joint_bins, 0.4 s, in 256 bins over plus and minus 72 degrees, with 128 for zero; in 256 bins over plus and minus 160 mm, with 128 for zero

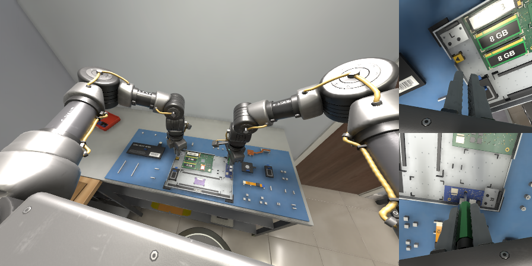R joints 102 -1 -128 96 -51 8 -108, 488 -46 116, 0 0 -100, 91 41 0, 16. L joints 91 27 -115 102 -71 0 -54, 481 228 98, -8 6 -99, -62 -79 0, 9. Torso joints 796. Base. Head 14 48. Camera 126 19 691, 65 16 -74, 24 -97 0

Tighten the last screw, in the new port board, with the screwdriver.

123 131 137 126 118 125 179 0 128 128 128 128 128 128 128 22 128 128 128 128 128 128
